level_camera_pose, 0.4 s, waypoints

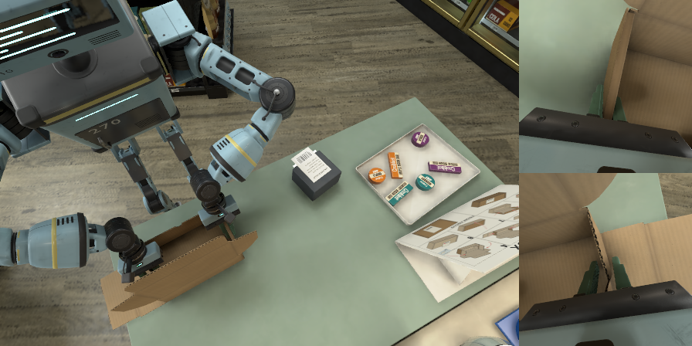R -366 900 126, 23 87 -43, -88 0 -47, 25. L -155 900 270, 20 91 -37, -88 0 -48, 9. Base. Camera 1703, -6 88 47, 100 7 0
R408725281523587457412500453025 L461725318520591463412500452009 B500500500

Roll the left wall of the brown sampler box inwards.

R409714281524587456411500454025 L461726317520591463412500452007
